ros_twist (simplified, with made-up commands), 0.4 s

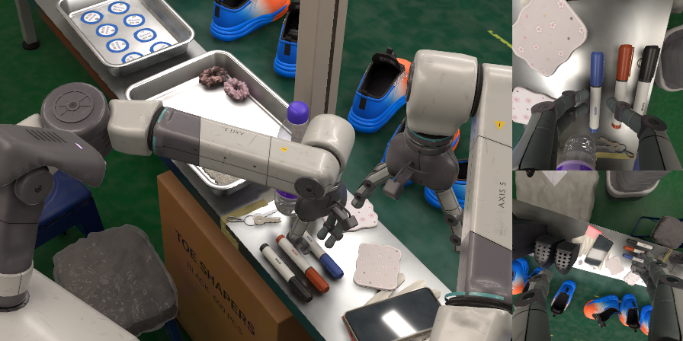R 583 -347 311, 0 0 -100, 0 100 0, 126, tips 0 -75 146, 12 74 147, -12 74 147. L 676 -159 33, 0 0 -100, -93 36 0, 24, tips 0 21 145, 12 -20 147, -12 -20 147. Camera -162 -609 1182, 57 40 -72, 59 -81 2

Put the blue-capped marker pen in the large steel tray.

right_twist: {linear: {x: 0.000, y: 0.000, z: 0.000}, angular: {x: 0.00, y: 0.00, z: 0.00}}
right_gripper: {position: 0.126}
right_thumb: {thumb_x: 0.000, thumb_y: 0.000, thumb_z: 0.000}
right_index: {index_x: 0.000, index_y: 0.000, index_z: 0.000}
right_middle: {middle_x: 0.000, middle_y: 0.000, middle_z: 0.000}
left_twist: {linear: {x: 0.016, y: -0.008, z: -0.035}, angular: {x: 0.00, y: 0.00, z: 0.00}}
left_gripper: {position: 0.024}
left_thumb: {thumb_x: 0.000, thumb_y: 0.000, thumb_z: 0.000}
left_index: {index_x: 0.000, index_y: 0.000, index_z: 0.000}
left_middle: {middle_x: 0.000, middle_y: 0.000, middle_z: 0.000}
